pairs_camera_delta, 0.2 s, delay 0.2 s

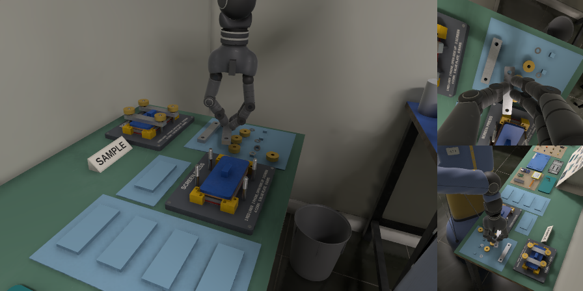R 26 -66 698, -4 87 50, 100 7 -4, 0, tips 0 -12 177, 15 10 178, -15 10 179. Camera 1157, 4 -87 -50

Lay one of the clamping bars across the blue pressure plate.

position x=-7 y=+15 z=-85 rotation rx=+1.6 ry=-38.3 rz=-22.2 thumb thumb_x=+0 thumb_y=+17 thumb_z=-8 index index_x=+0 index_y=-11 index_z=-5 middle middle_x=+0 middle_y=-13 middle_z=-6
